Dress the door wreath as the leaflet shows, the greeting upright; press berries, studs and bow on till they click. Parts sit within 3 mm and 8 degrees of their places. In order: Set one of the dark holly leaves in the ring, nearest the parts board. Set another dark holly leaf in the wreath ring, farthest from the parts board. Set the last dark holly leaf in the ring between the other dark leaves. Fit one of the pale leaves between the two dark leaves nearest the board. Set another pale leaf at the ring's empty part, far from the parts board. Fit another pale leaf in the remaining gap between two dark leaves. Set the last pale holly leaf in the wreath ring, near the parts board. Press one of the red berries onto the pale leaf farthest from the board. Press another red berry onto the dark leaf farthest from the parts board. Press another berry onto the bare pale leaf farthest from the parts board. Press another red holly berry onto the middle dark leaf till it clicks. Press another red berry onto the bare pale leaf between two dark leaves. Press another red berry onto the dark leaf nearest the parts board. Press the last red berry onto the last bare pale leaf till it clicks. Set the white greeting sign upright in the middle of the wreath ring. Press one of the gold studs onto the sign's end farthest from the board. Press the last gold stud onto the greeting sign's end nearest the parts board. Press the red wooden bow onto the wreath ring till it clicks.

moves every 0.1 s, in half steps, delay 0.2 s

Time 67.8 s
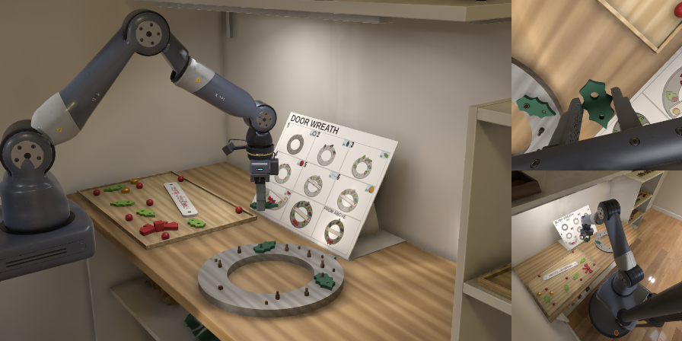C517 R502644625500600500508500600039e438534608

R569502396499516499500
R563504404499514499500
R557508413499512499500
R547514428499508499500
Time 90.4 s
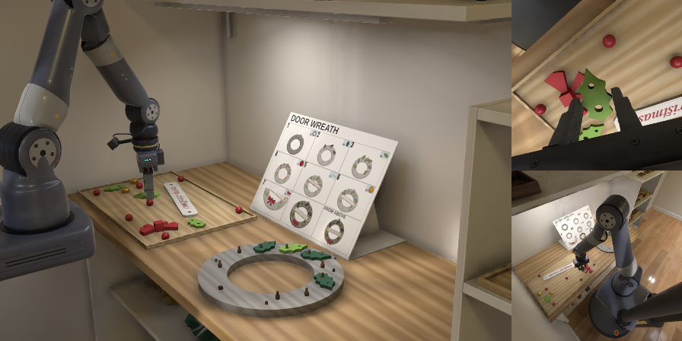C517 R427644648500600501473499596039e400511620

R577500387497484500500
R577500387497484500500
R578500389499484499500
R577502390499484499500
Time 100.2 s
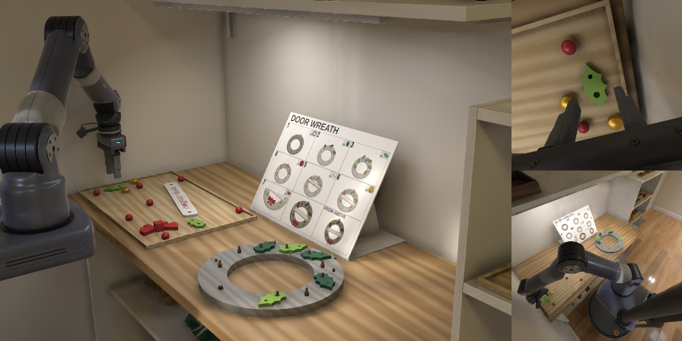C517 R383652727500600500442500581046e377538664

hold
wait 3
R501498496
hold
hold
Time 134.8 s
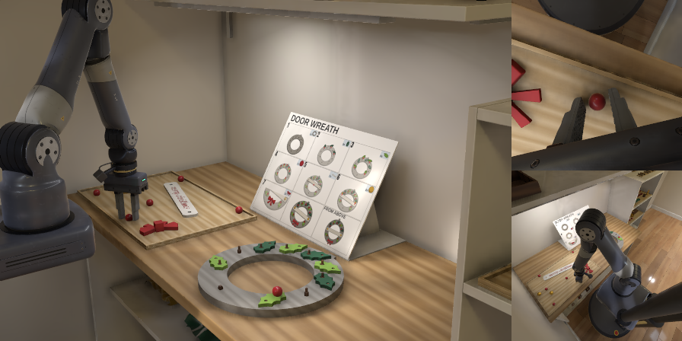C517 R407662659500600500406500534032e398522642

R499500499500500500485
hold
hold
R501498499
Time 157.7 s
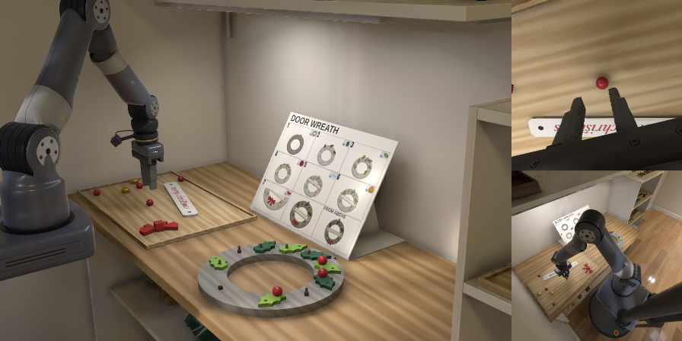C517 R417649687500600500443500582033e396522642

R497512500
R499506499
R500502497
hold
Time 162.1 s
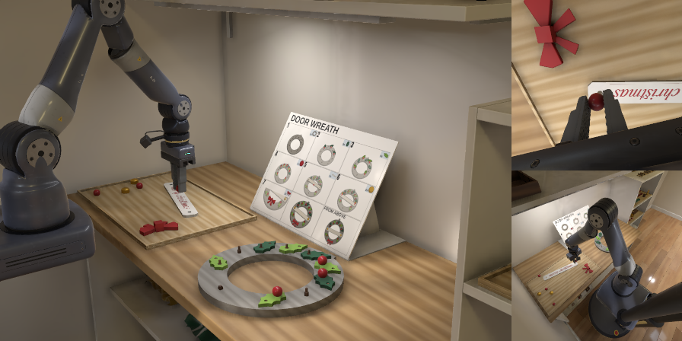C517 R445643662499600501443499582020e409518627

R598500406
R600502404
R601502406
R601500406
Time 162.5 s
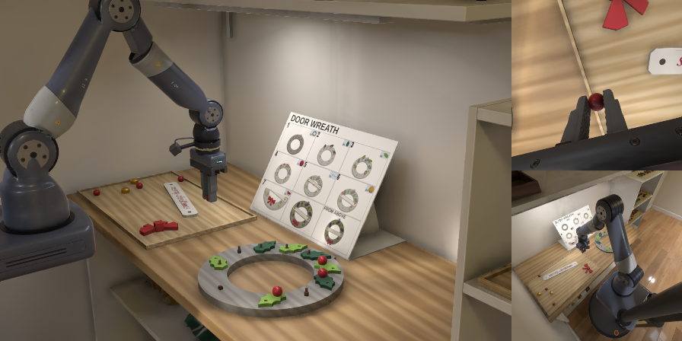C517 R469644639499600501443499582020e423521614

R600500407
R600502407
R600502407
R597502410
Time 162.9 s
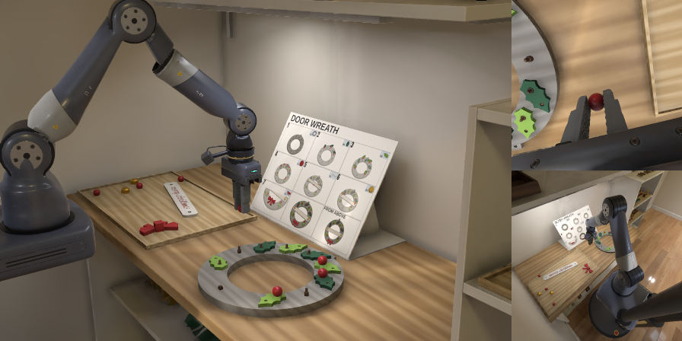C517 R489643622500600500442499582020e432526606

R591504413
R581506423
R567508437
R554512449500500500490
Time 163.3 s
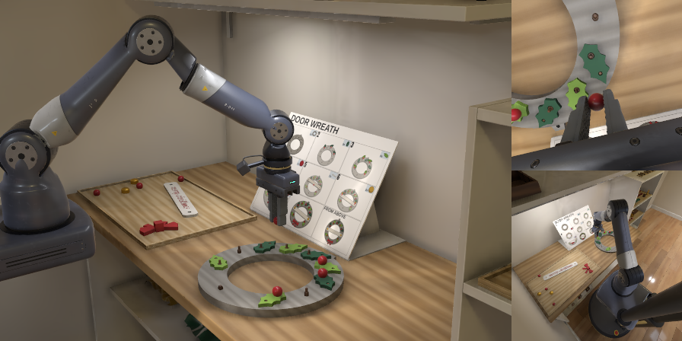C517 R512644600500600500442499582020e445540594

R541514462
R528516472
R516516485
R506514492
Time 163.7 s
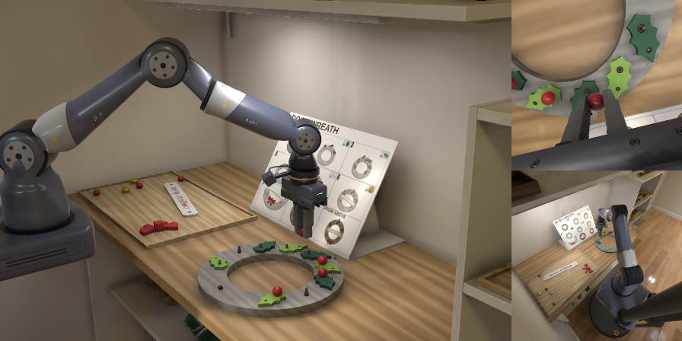C517 R524647589499600501443499582019e451549589

R500510497
R499506499
hold
hold
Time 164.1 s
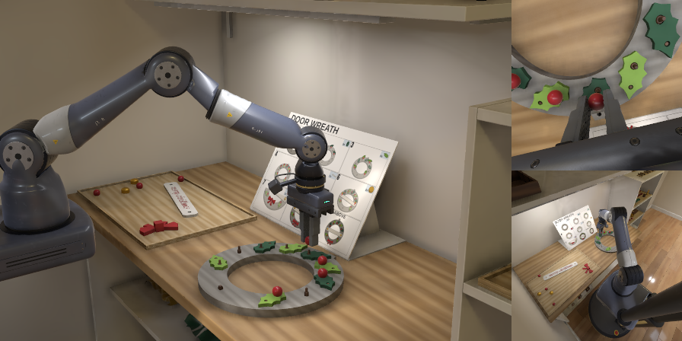C517 R525650588499600500442499582019e452551589

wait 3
R497498503
R496498504
hold
hold
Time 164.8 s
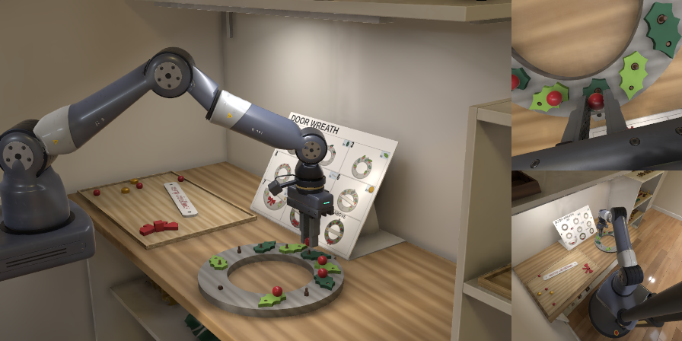C517 R525651588499600500443499582019e452551589

hold
R499500499
R499506499
R499508499
R499508499
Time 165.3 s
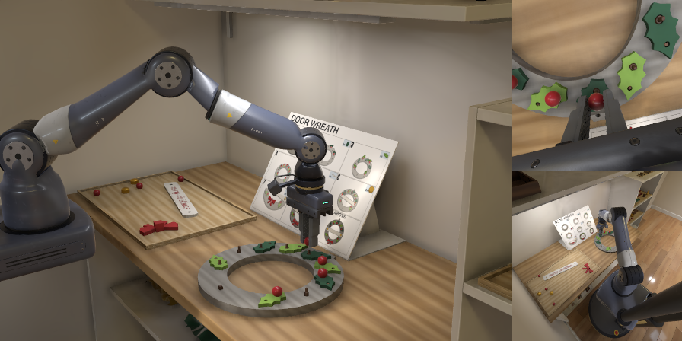C517 R525651588499600500443499582019e452552589

R499508499
R499508499
R497508500
R497508500
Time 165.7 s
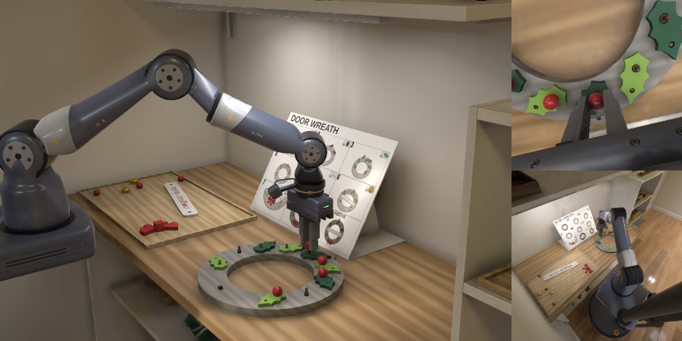C517 R525653588499600500443499582019e453553589

R497506500
hold
hold
hold
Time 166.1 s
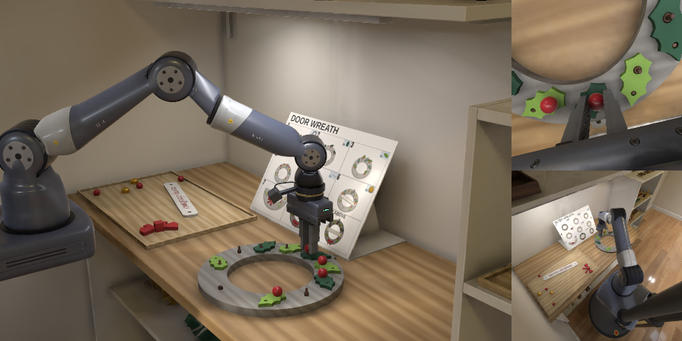C517 R525655588499600500443499582019e453554589

R499506499
R499512499
R499514499
R499514499
hold
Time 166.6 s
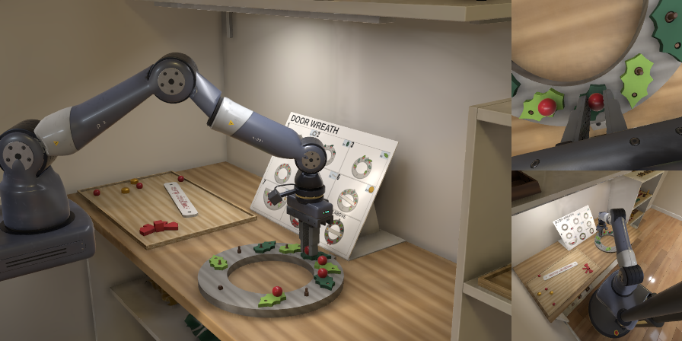C517 R525656588499600500443499582019e454554589

hold
R499506499
R499500499
R499498499
hold
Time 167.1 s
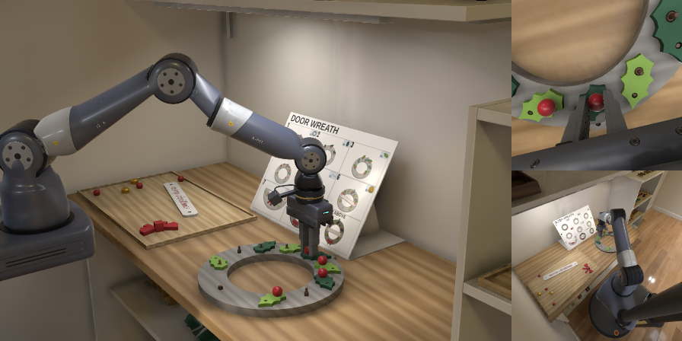C517 R525656588500600500442499582019e454555589

hold
R499498499499500499511
hold
hold
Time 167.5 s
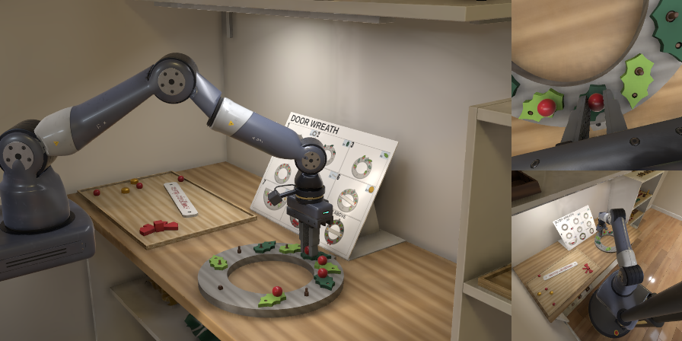C517 R525656588500600500443500582019e454555589

hold
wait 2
R497478500
R496458504
R484444524
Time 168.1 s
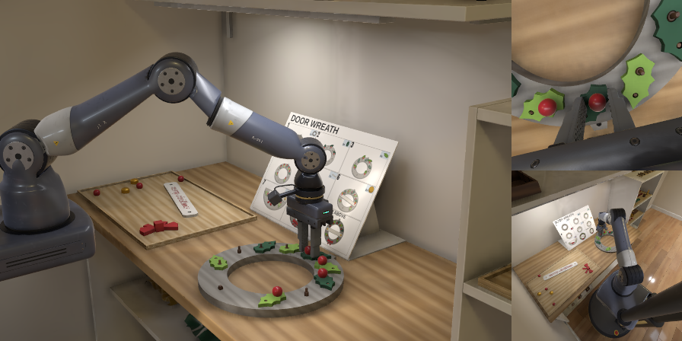C517 R525656588500600500443500582030e453553589

R469446548
R450458580
R436478606501500501503
R430490617
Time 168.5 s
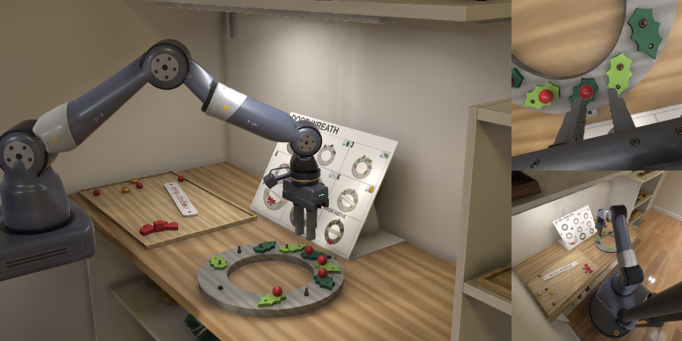C517 R522646593500600500443500582030e449546592

R429496616500500500500
R429498616
R427498617
R427498617
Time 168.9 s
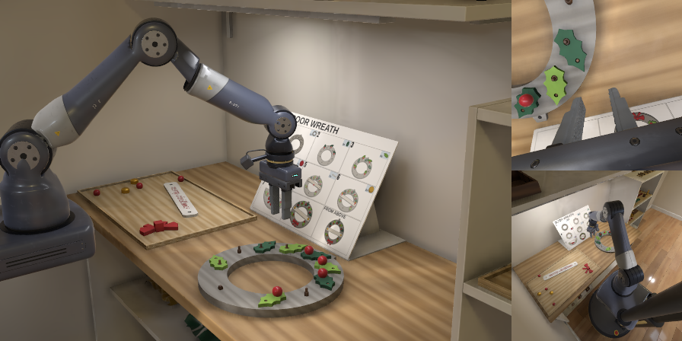C517 R506643621500600500443500582033e439534608

R429498616
R430498614
R429500616
R430500614
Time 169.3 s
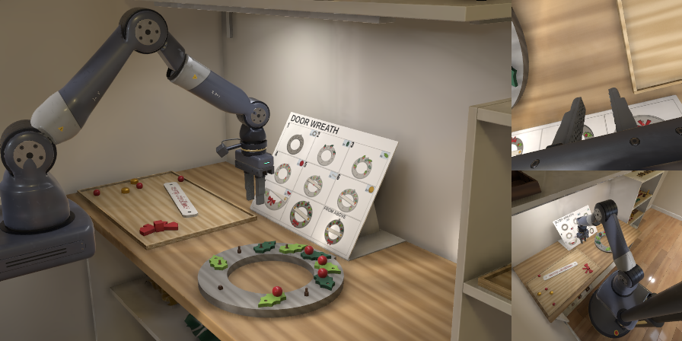C517 R492643643500600500443500582033e433532617

R430498614
R429498616
R427500614
R429500613
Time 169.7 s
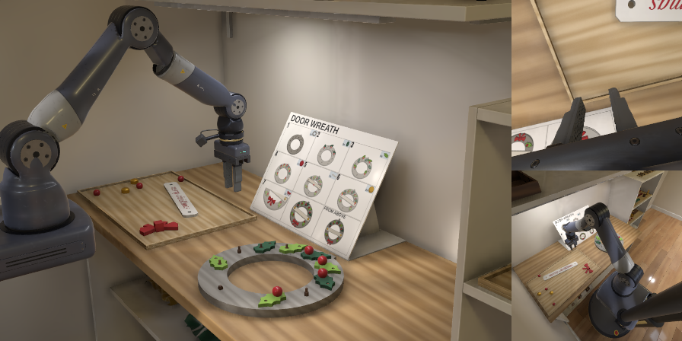C517 R477643669500600500443500582033e425531631

R430498614
R429498616
R430498614
R430500611
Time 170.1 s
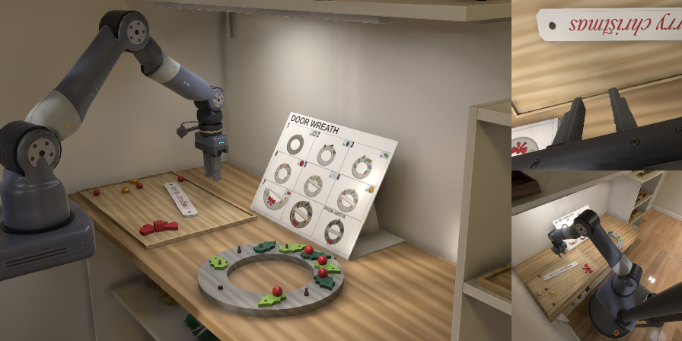C517 R460644697500600499443500582033e415537647

R430500611
R436504603
R441508592
R453512575
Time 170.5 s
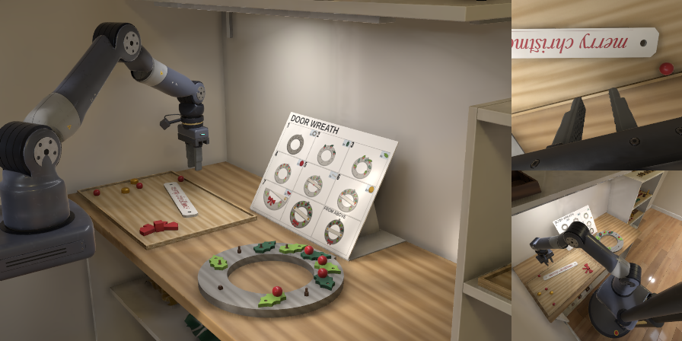C517 R446644719500600499443500582033e409544657

R460516562
R473520544
R483522528
R491520514
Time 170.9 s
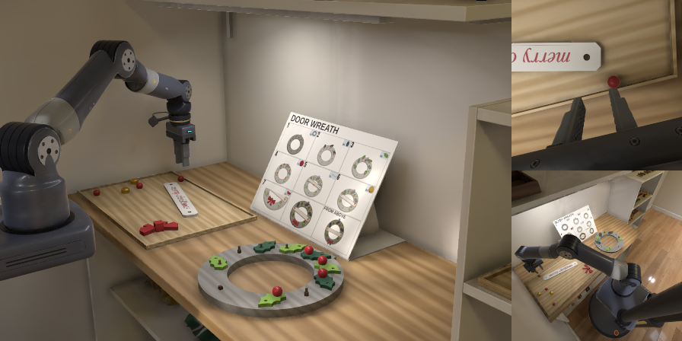C517 R435647737500600500443500582033e404556667

R494516506
R499510499
R500506497
R500502497
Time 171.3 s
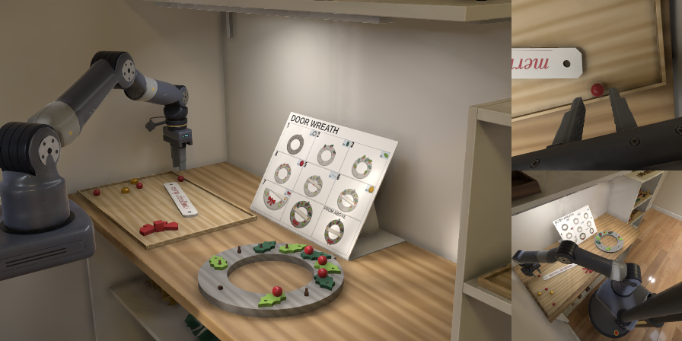C517 R433651742500600500443500582033e403562670

hold
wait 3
R501496496
hold
R501498496
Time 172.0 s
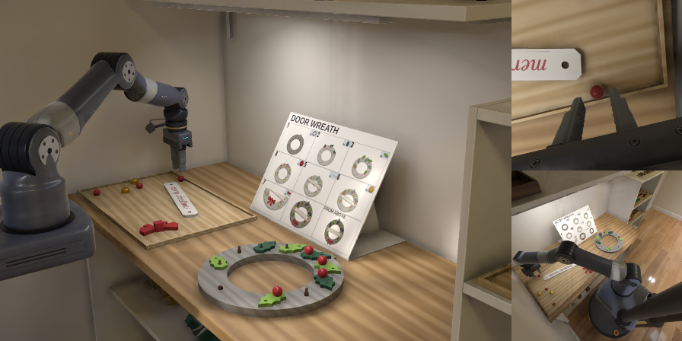C517 R433652742500600500442500582033e403562670

hold
hold
R500514497
R501530499
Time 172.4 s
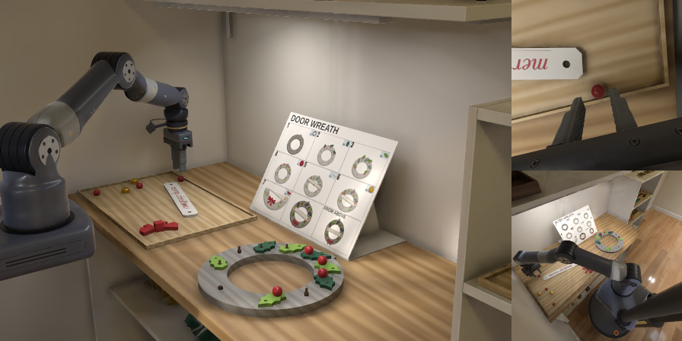C517 R433652742500600500443500582033e403562670

R501536499
R499532499
R499522499
R500514497
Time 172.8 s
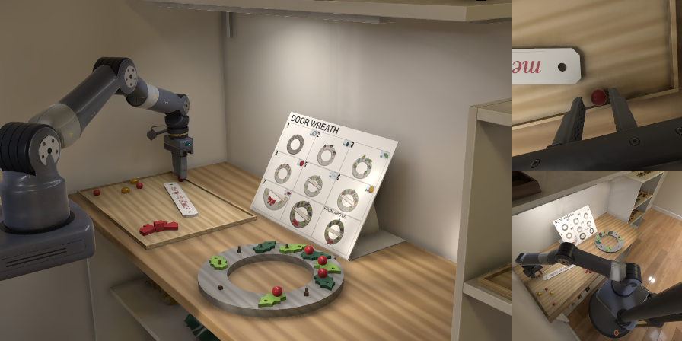C517 R433659742500600500443500582033e404565671

R500504497
hold
R499498499500500500484
hold
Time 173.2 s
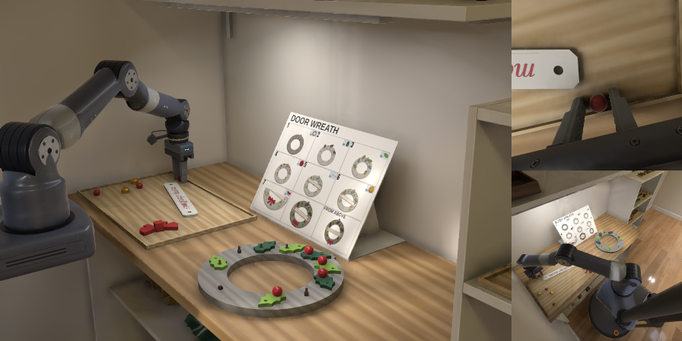C517 R433662742500600500443500582033e404568671

hold
hold
hold
R500498497501500499496
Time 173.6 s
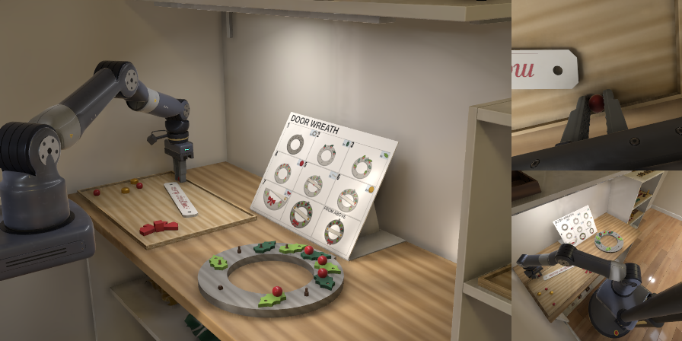C517 R433662742500600500443500582020e404568671

hold
R500498497500500500500
hold
hold
R500478497
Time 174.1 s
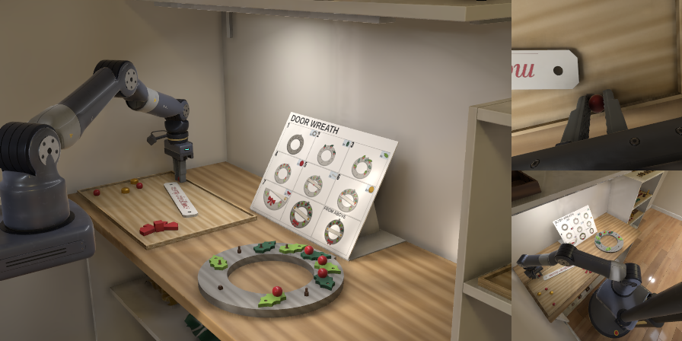C517 R433662742500600500443500582020e404568671

R500458494
R507436484
R517430466
R534436435
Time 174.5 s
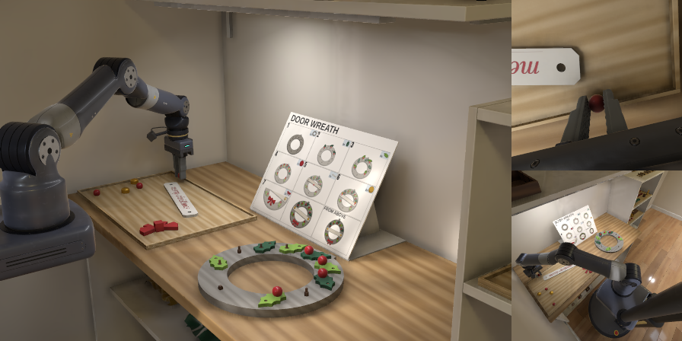C517 R434656741500600500442500582019e404562669

R549452407
R557472393
R559488389
R560496387
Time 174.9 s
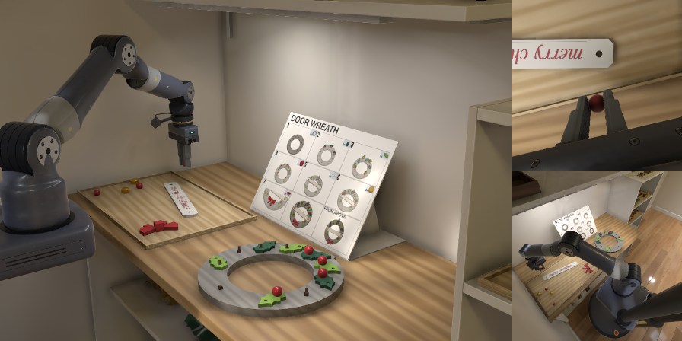C517 R442644726500600501443500582019e408545658

R560498387
R562498386
R562498386
R560498387
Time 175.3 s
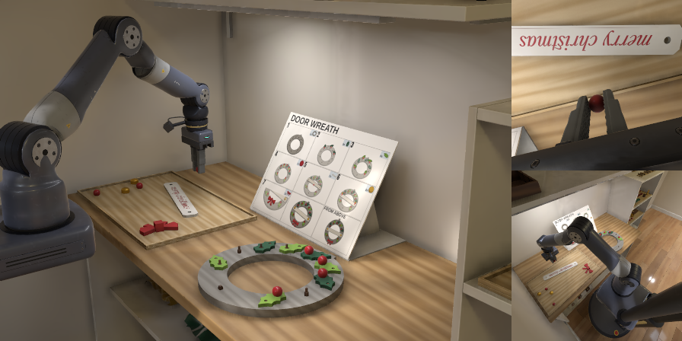C517 R454644705500600500442500582019e413537649

R560496384
R560496384
R560498387
R560500387
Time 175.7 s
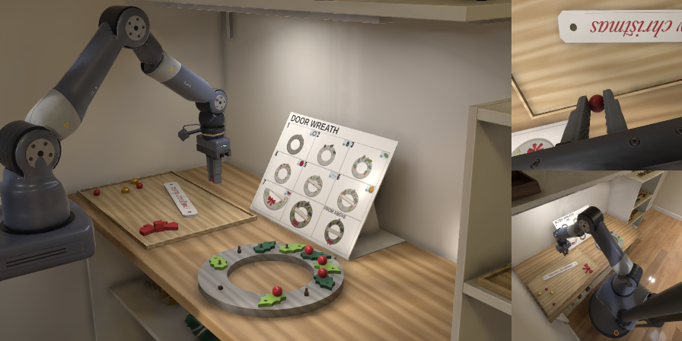C517 R467644680500600500443500582019e420531636

R560498387
R560498387
R560498387
R559500389
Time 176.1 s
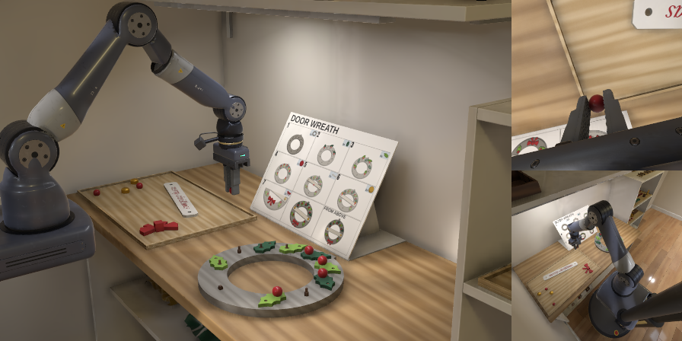C517 R482643652500600500442500582019e429529620

R560500387
R560500387
R559498389
R554502396
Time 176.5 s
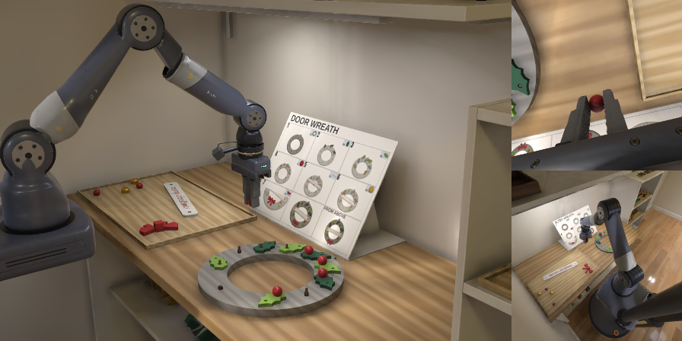C517 R495644628500600500443500582019e436531608

R547506408
R540508421
R533512437500500500490
R523514455
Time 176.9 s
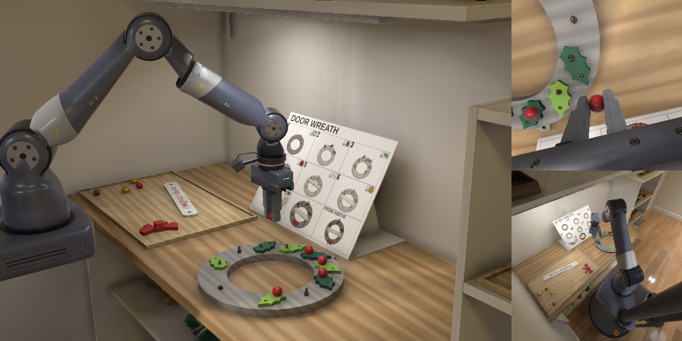C517 R507645606500600500443500582019e442536597

R517516466
R509514480499500499500
R503512492
R500510497
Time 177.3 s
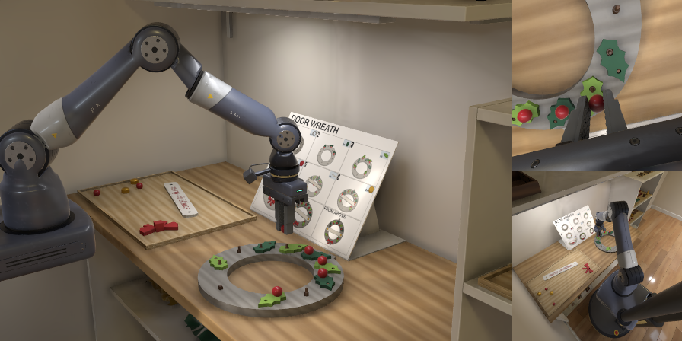C517 R512648598500600500442499582019e445539594

R499508499
hold
hold
hold
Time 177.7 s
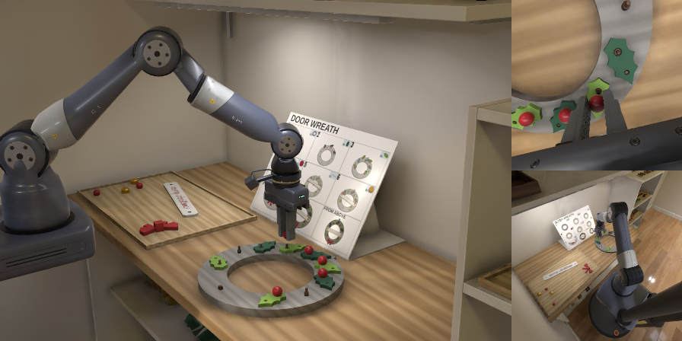C517 R513650596500600500442500582019e446541593

hold
hold
R496498501
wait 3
R500502500
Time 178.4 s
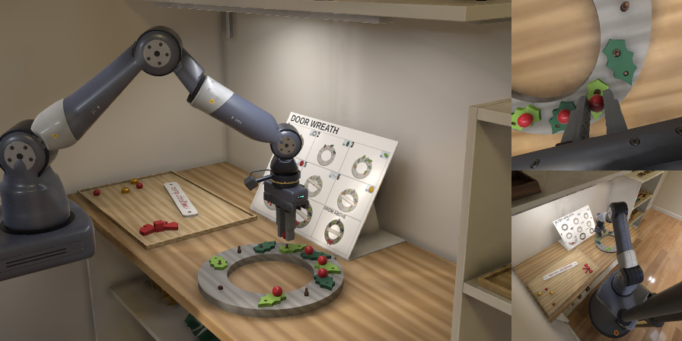C517 R512650597500600500442500582019e446541594

R500506500
R499510501
R497510500
R497510500
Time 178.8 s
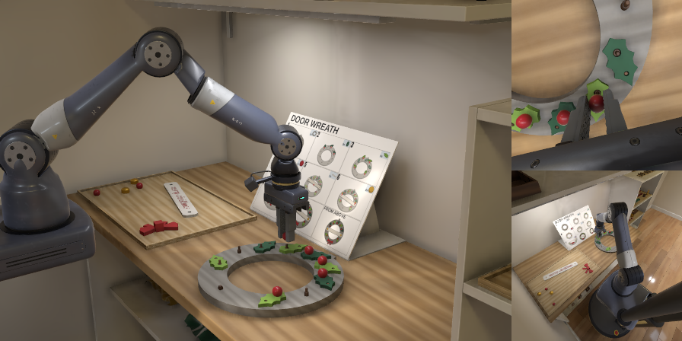C517 R512651597500600500442500582019e446541594

R499508499
R499508499
R499510499
R497508500
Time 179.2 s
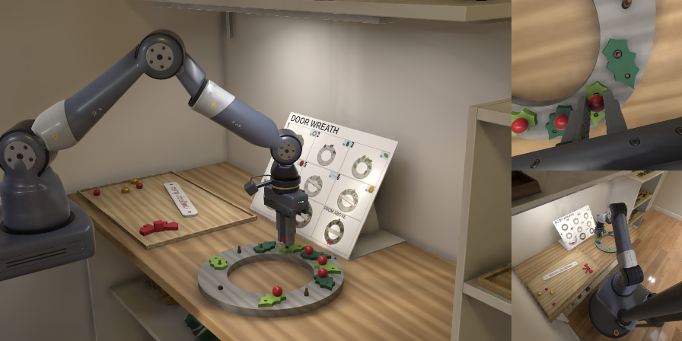C517 R512654597500600500442500582019e447542594

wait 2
R500498500
hold
R499502499
R499506499
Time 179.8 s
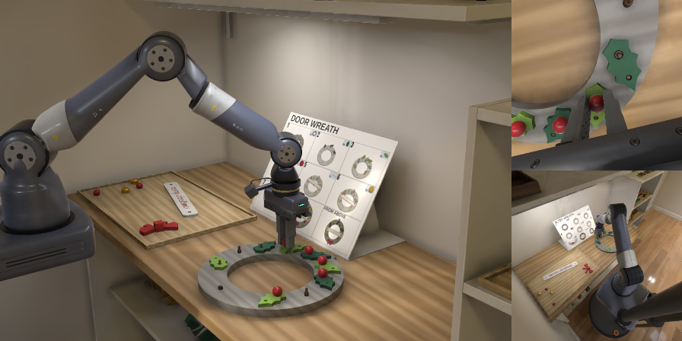C517 R512655597500600500442500582019e448543594

R497510500
R497512500
R497514500
hold
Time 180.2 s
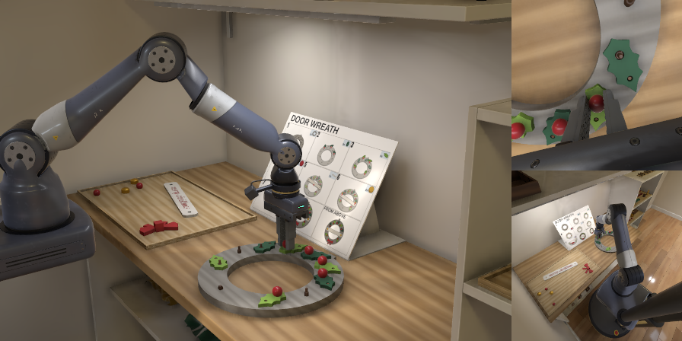C517 R512656597500600500443500582019e448544594

R499508499
R499500499
R499498499
hold
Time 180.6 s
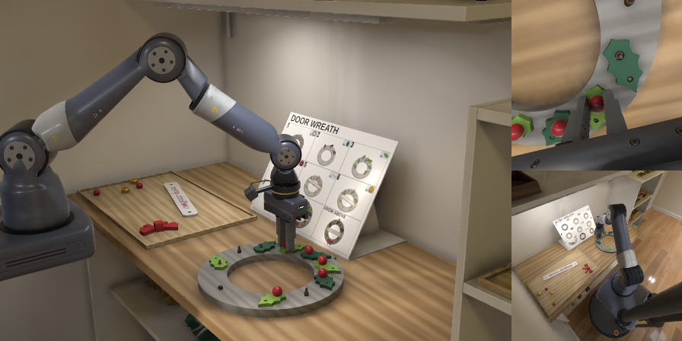C517 R512657597500600500443500582019e448544594

R499496499
hold
hold
R499496499500500500511
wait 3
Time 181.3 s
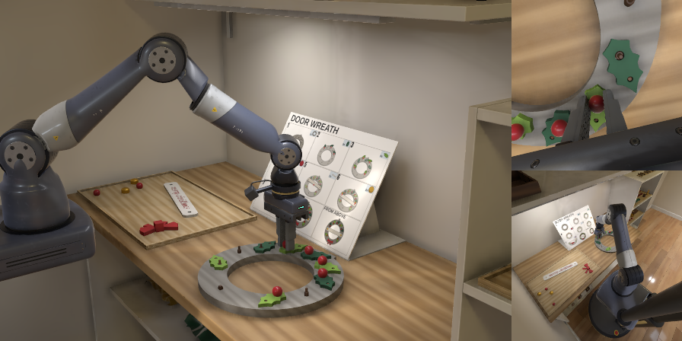C517 R512657597500600500443500582019e448544594

R499500501
hold
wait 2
R499478499
R496458501
